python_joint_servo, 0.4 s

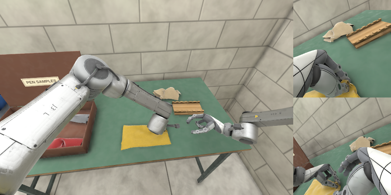R joints 60 80 -111 96 -126 -41 -85, 490 -288 937, -1 93 -38, 100 1 0, 45, tips 14 20 134, 25 81 136, 7 81 135, -11 43 71. L joints 94 4 -116 79 -134 46 -54, 558 -164 838, -2 -21 -98, -100 9 0, 0, tips 17 -40 135, 28 -54 136, 6 -54 135, -11 -45 63. Torso joints 804. Base. Camera 135 -12 1509, 72 -9 -69, -12 -99 0
right.servo_j([1.039, 1.395, -1.938, 1.668, -2.198, -0.721, -1.491])
right.gripper.move(0.045)
right.move_thumb(0.014, 0.020, 0.134)
right.move_index(0.025, 0.081, 0.136)
right.move_middle(0.007, 0.081, 0.135)
right.move_ring(-0.011, 0.043, 0.071)
left.servo_j([1.641, 0.065, -2.017, 1.374, -2.333, 0.803, -0.938])
left.gripper.move(0.000)
left.move_thumb(0.017, -0.040, 0.135)
left.move_index(0.028, -0.054, 0.136)
left.move_middle(0.006, -0.054, 0.135)
left.move_ring(-0.011, -0.045, 0.063)
torso.move(0.804)
base.move(0.000, 0.000, 0.000)

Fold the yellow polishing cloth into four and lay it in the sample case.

right.move_middle(0.007, 0.082, 0.136)
left.servo_j([1.640, 0.064, -2.017, 1.380, -2.339, 0.808, -0.931])
left.move_thumb(0.019, -0.057, 0.129)
left.move_index(0.024, -0.045, 0.132)
left.move_middle(0.006, -0.049, 0.133)
left.move_ring(-0.011, -0.046, 0.060)
